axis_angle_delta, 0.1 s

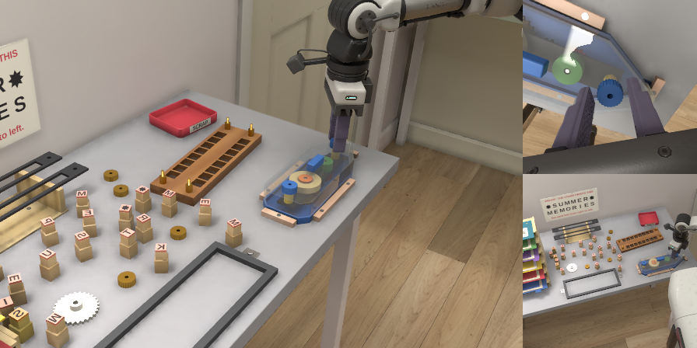R 607 44 59, 1 0 -100, 72 -69 0, 33. Camera 60 888 602, 55 -65 -53, -74 -67 5

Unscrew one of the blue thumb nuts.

position: 0.0 0.0 0.0; gripper: 1.7
